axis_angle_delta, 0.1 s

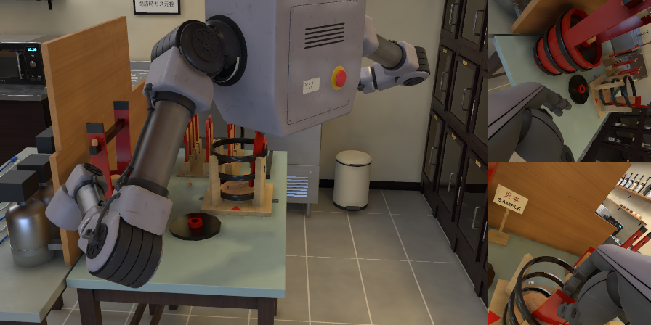R 429 -407 272, 15 7 -99, 97 17 16, 3, tips 15 35 124, 21 53 125, 5 53 125, -12 43 55, -28 40 51. L 278 163 252, -30 -95 -8, -72 17 67, 96, tips 15 12 123, 26 -105 124, 5 -106 125, -16 -106 122, -40 -102 103. Base. Camera -648 813 795, 64 -68 -37, -73 -69 0

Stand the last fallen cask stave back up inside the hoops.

right position: 0.0 -0.1 0.0; rotation: -0.98 -0.18 -0.04 1.4; gripper: 0.0; thumb: 0.6 3.6 -1.8; index: -0.2 -2.4 -1.3; middle: 0.0 -1.7 -1.0; ring: 0.0 -0.1 0.1; little: 0.0 0.0 0.0
left position: 0.0 0.0 0.0; thumb: 0.0 0.0 0.0; index: 0.0 0.0 0.0; middle: 0.0 0.0 0.0
base: 0.0 0.0 0.0
